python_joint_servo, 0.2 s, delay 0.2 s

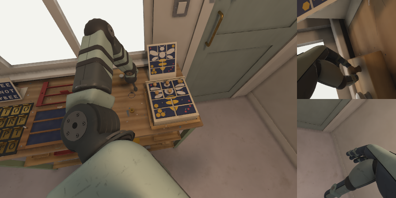R joints 153 -12 -60 123 -57 -9 -17, 430 -356 359, 0 0 -100, 100 0 0, 81, tips 13 -10 103, 18 89 104, 3 90 105, -11 90 102. L joints 114 51 0 99 20 49 -56, 419 578 63, -12 69 -72, -99 -17 0, 9, tips 12 -24 104, 13 -54 105, 6 -37 53, -9 -36 47. Torso joints 797. Base. Head 47 58. Camera 101 51 715, 36 38 -85, 73 -69 0
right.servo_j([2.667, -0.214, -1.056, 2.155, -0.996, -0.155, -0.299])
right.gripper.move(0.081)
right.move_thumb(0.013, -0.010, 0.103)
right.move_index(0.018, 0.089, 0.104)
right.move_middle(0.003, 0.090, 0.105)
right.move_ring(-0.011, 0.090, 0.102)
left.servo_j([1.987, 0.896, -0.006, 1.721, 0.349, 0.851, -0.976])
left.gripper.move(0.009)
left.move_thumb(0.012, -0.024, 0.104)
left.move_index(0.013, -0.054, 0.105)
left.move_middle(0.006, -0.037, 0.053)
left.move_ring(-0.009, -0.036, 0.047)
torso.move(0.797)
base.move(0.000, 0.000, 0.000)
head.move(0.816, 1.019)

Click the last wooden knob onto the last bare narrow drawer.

left.servo_j([1.986, 0.897, -0.006, 1.720, 0.349, 0.851, -0.976])
left.gripper.move(0.011)
left.move_thumb(0.012, -0.023, 0.104)
left.move_index(0.013, -0.055, 0.105)
head.move(0.814, 1.018)
